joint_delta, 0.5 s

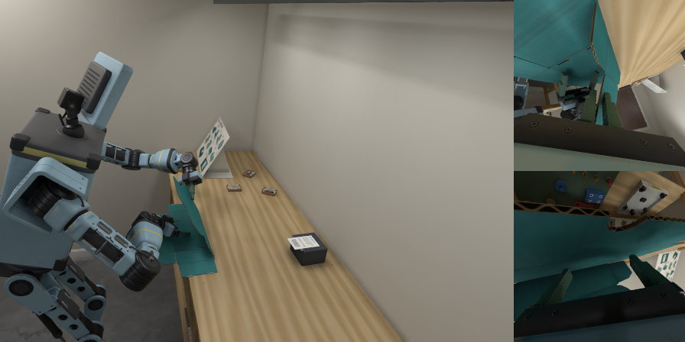R joints 70 28 -91 118 -6 -62 76, 447 21 870, 72 47 -51, -52 85 4, 104. L joints 66 38 -44 88 108 -76 -101, 509 124 962, -10 -84 -53, 78 -40 49, 12. Torso joints 461. Base. Camera 284 -1270 1754, 33 85 -41, 94 -32 10

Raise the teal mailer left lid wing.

R498504502490522517509501 L569405506239605410676499 B500500500
